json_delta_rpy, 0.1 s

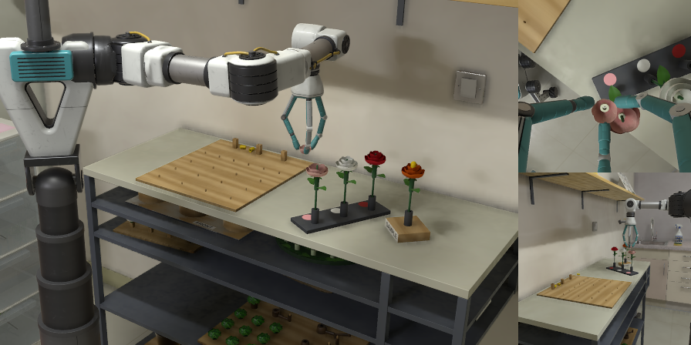R 32 -659 222, 0 0 -100, -58 -81 0, 29, tips 0 -21 200, 18 10 200, -18 10 200. Base. Camera -1778 -198 927, 91 -17 -39, -18 -98 1

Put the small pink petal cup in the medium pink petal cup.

{"arm": {"position": {"x": -8.0, "y": -5.5, "z": -3.1}, "grip": 0.15}}
